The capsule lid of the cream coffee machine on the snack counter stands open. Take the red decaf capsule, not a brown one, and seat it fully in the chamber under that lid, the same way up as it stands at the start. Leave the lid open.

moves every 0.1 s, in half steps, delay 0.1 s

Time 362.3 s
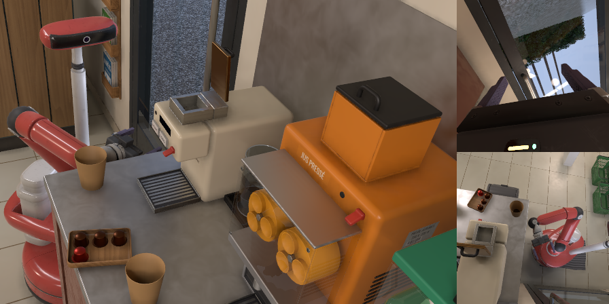C537 R463744577556514581420487558110e364743585

hold
R500496500
R500484500e500484500
R502468499e500466500
R502456501e500456500
R502448501e502456501
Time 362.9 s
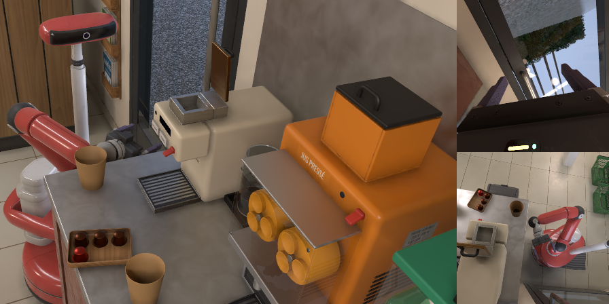C537 R463739577556514581420487558110e364740585

R500450500e502458501
R500458500e500460500
R500460500e500460500
R502462501e500460500
R502464501e500460500
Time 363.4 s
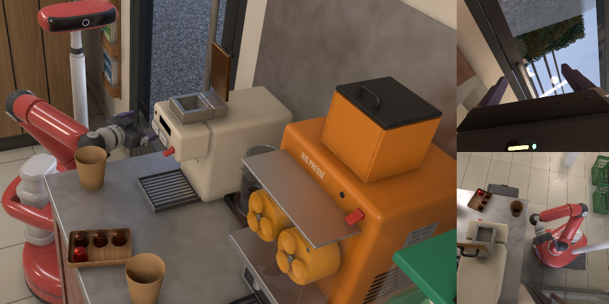C537 R463725577556514581420487558110e364726585

R501460502e500460500
R500460500e499460498
R502470499e498460499
R502486499e498474499
hold
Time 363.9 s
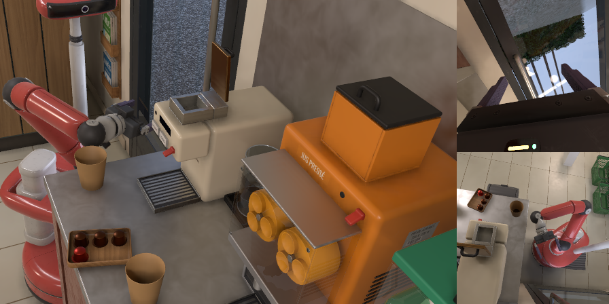C537 R464717577556514581420487558110e364716585

hold
hold
hold
R494484477487508491497
R486468450474514480493
R482456432462518473500
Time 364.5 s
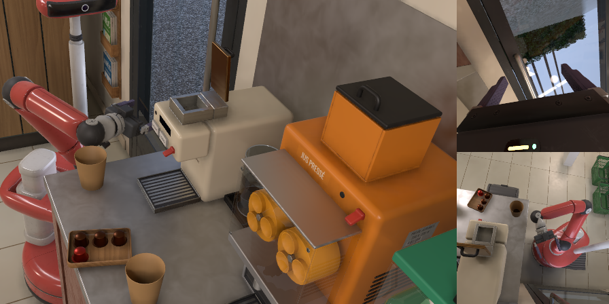C537 R463716575559516579421492560107e363716585

R481452422455520473496
R480452416451522474500
R479452415450520476495
R479452415449518479500
R480454412447516481496
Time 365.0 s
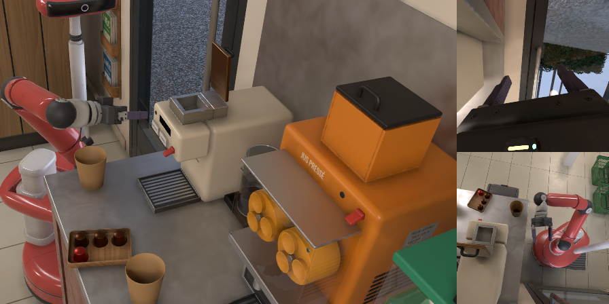C537 R456702551578530555438542566094e363716585

R480458410444516486500
R479460408444516490495
R479462406442514493500
R478466404441512495496
R480470404442510501500
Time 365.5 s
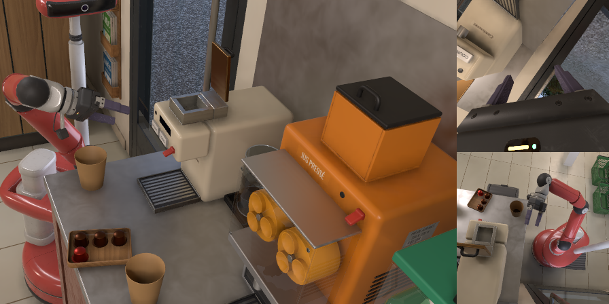C537 R449691526588542523452578540081e370715577

R480476402441510505495
R481484399442508507500
R481490397441506510495
R482498395442506516500
R485502396443506519495
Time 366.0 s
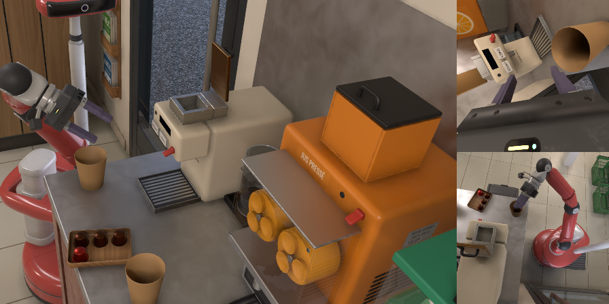C537 R443686498585552491448585497071e381716563

R489508397444504521500
R491516397445504525494
R493524398448504531500
R496528400449504532494
R501536402452504536500
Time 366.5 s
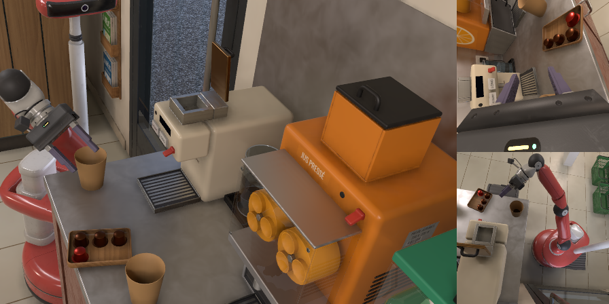C537 R439690469571558460429559461054e393720552

R501542404454506537495
R507550405459504540500
R509554409465504540495
R514554422472502534500
R516552436480502526500
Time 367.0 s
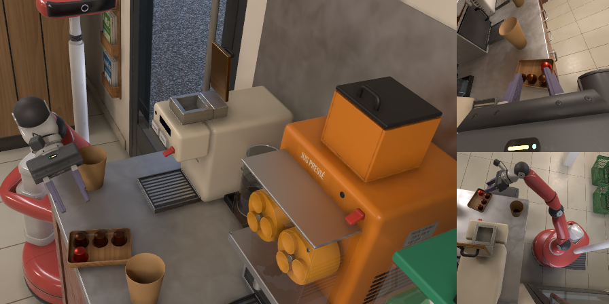C537 R439701446550559437415517449044e396722548

R514544453490502515500
R514534469494502508500
R507518488
R502506499500500500497
R501498502500500500497
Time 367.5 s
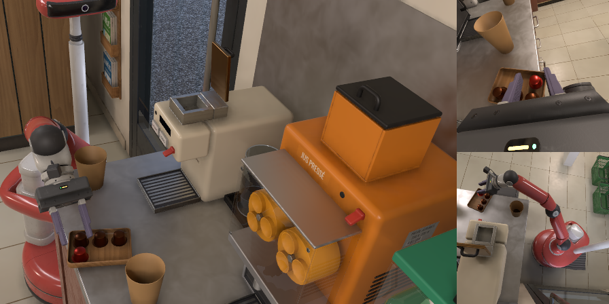C537 R442712434541559430414500450044e397725545

R501498502
hold
hold
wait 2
R499498504
R499496504
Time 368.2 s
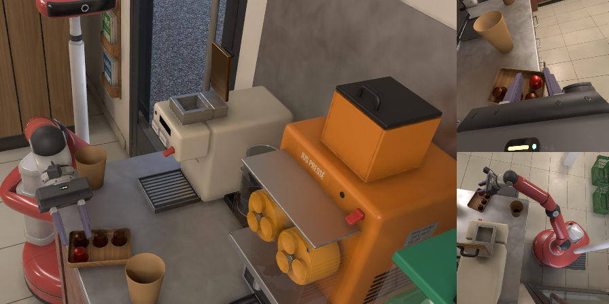C537 R442712434541559430414500450041e397725545

hold
R499498502
hold
hold
R503510497500500500496
R506522492500498500494
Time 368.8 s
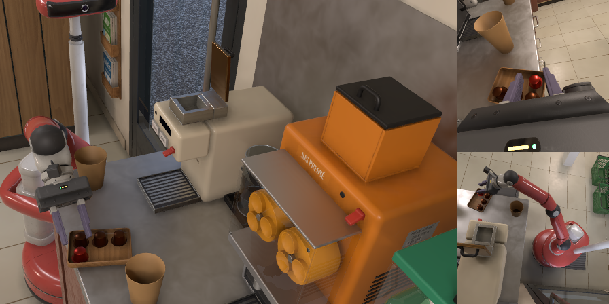C537 R443712434541559430414500450037e396725545

R506528492
R505524497
R504518499
R502514499
hold
